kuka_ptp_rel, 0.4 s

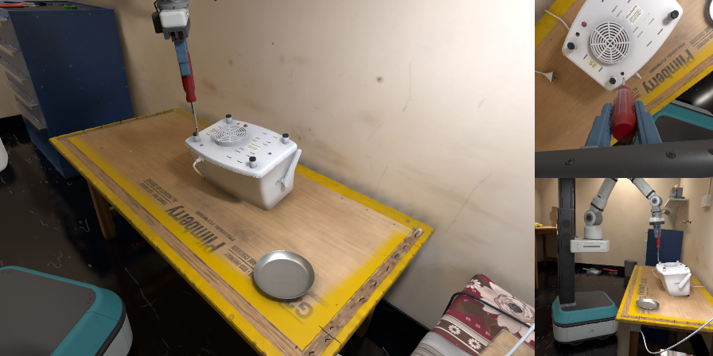R joints 47 23 111 4 39 -162, 416 -367 360, 12 -6 -99, -92 -38 -9, 25. Torso joints 368. Base. Camera -262 -711 528, 83 18 -52, 23 -97 4

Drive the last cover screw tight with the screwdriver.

PTP_REL {A1 -0.26, A2 -0.01, A3 0.97, A4 -0.32, A5 -2.08, A6 0.33}
GRIP(0.1)
